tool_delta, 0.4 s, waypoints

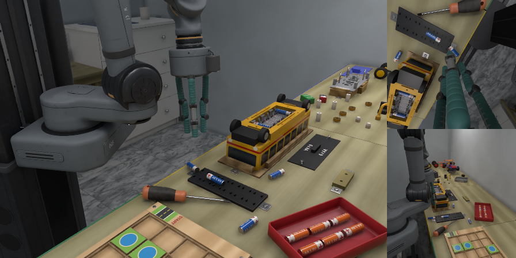R 3 338 722, 6 99 -15, -87 -2 -49, 32. Base. Camera 461, 0 42 91, 100 0 0

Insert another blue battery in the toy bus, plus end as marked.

R493513546501500504500
